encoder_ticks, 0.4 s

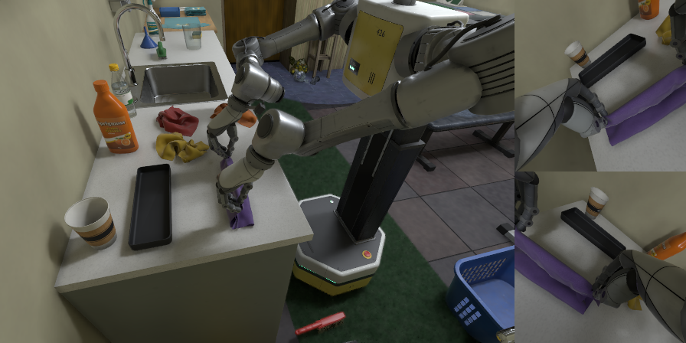R joints 69 20 -71 101 41 -91 89, 619 93 996, -12 3 -99, 99 3 -12, 0, tips 18 46 133, 24 58 135, 6 57 135, -12 53 132. L joints 95 73 -123 118 47 -36 86, 630 302 997, -12 -2 -99, -99 7 12, 0, tips 18 -46 132, 25 -61 135, 7 -58 134, -11 -56 131. Torso joints 792. Base. Camera 727 755 1505, -23 -72 -66, -96 28 3
2832,2278,1238,3199,2513,1015,3061,0,18,46,133,24,58,135,6,57,135,-12,53,132,3131,2880,652,3386,2581,1640,3028,0,18,-46,132,25,-61,135,7,-58,134,-11,-56,131,792,0,0,2048

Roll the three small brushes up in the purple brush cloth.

2830,2274,1252,3213,2548,991,3064,0,19,58,128,23,48,131,6,54,133,-12,53,132,3153,2888,636,3408,2635,1633,2995,0,18,-56,128,23,-53,132,7,-56,133,-11,-56,131,792,0,0,2048
